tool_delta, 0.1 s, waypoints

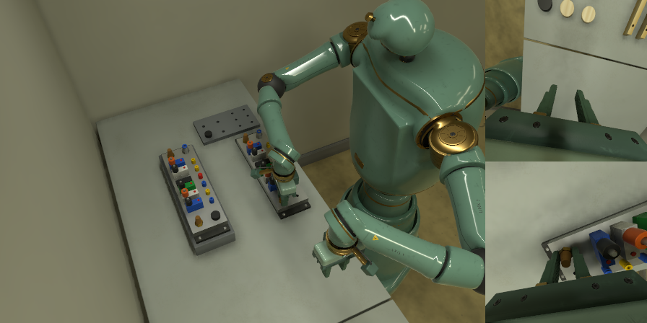R 72 1075 775, 0 100 0, -24 0 97, 24. L 175 938 461, 0 100 0, -92 0 -39, 36. Camera 1920, -4 75 66, 100 5 0

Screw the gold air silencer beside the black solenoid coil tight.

R501501500500500524477 L499500500500500499500
